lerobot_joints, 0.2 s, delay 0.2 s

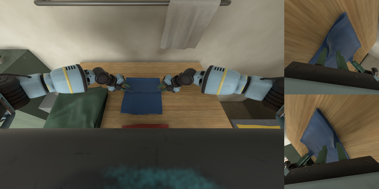R joints 95 41 -101 92 87 -35 -107, 545 -128 823, 24 52 -82, -35 -74 -57, 30. L joints 95 38 -101 90 86 -35 -105, 552 108 823, 24 -52 -82, 35 -74 57, 30. Torso joints 452. Base. Head 0 57. Camera 156 0 1353, 54 0 -84, 0 -100 0
{"right_j1.pos": 95.1, "right_j2.pos": 41.4, "right_j3.pos": -101.3, "right_j4.pos": 92.1, "right_j5.pos": 87.1, "right_j6.pos": -35.0, "right_j7.pos": -107.5, "right_grip.pos": 27, "left_j1.pos": 95.3, "left_j2.pos": 38.2, "left_j3.pos": -101.2, "left_j4.pos": 90.2, "left_j5.pos": 86.2, "left_j6.pos": -35.1, "left_j7.pos": -105.5, "left_grip.pos": 27, "t1.pos": 452.2, "forward.pos": 0.0, "left.pos": 0.0, "turn_left.pos": 0.0, "pan.pos": 0.0, "tilt.pos": 57.4}

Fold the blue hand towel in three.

{"right_j1.pos": 96.5, "right_j2.pos": 45.2, "right_j3.pos": -100.3, "right_j4.pos": 95.3, "right_j5.pos": 88.7, "right_j6.pos": -36.9, "right_j7.pos": -109.0, "right_grip.pos": 27, "left_j1.pos": 96.8, "left_j2.pos": 41.8, "left_j3.pos": -100.1, "left_j4.pos": 93.1, "left_j5.pos": 88.1, "left_j6.pos": -37.2, "left_j7.pos": -107.1, "left_grip.pos": 27, "t1.pos": 452.2, "forward.pos": -0.2, "left.pos": 0.0, "turn_left.pos": 0.0, "pan.pos": 0.0, "tilt.pos": 57.4}
